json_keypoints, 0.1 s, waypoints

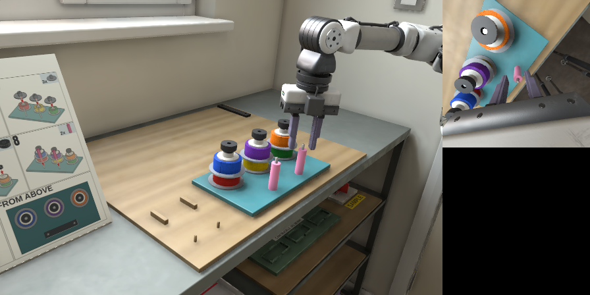R 535 -4 92, 0 0 -100, -71 -70 0, 34. Base. Camera 185 676 404, 59 -70 -41, -74 -67 7
{"arm": {"points": [534.6, -3.9, 211.6, 554.1, 15.0, 91.6, 515.8, -23.0, 91.6]}, "base": [0.0, 0.0, 0.000]}

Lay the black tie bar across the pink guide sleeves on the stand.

{"arm": {"points": [584.3, -34.3, 244.8, 602.7, -13.6, 125.0, 568.6, -55.4, 124.7]}, "base": [-0.1, -0.4, 0.000]}
